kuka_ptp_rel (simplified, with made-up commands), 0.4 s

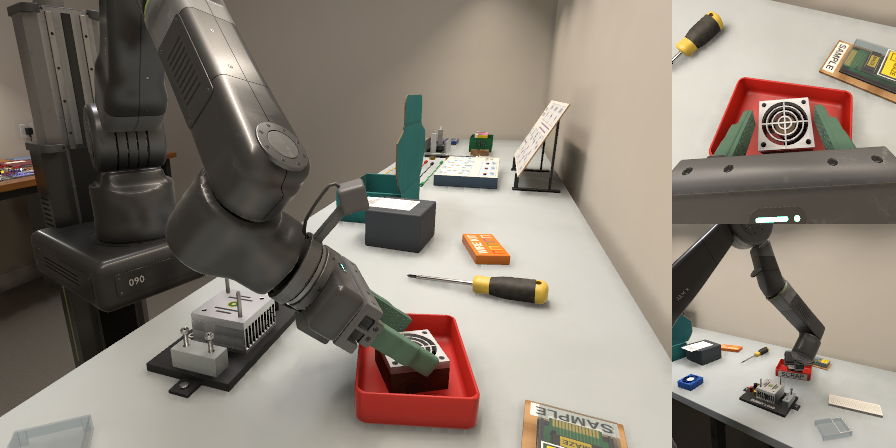R joints 16 54 78 72 49 64, 663 -30 846, 52 59 -61, 75 -66 0, 67. Torso joints 438. Camera 853 -383 1089, -60 75 -29, 78 62 -1

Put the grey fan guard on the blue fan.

PTP_REL {A1 -0.02, A2 0.06, A3 -0.05, A4 -0.11, A5 0.04, A6 0.19}
GRIP(48.9)
